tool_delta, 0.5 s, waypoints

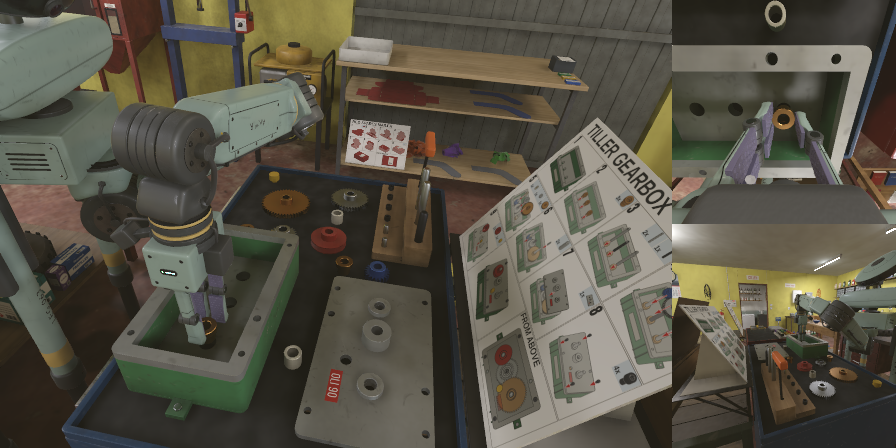R -149 412 351, 0 100 0, -18 0 -98, 27. Base. Camera 480, 3 58 81, 100 -6 0

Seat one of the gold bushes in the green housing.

R499500511499500499474 B500500500
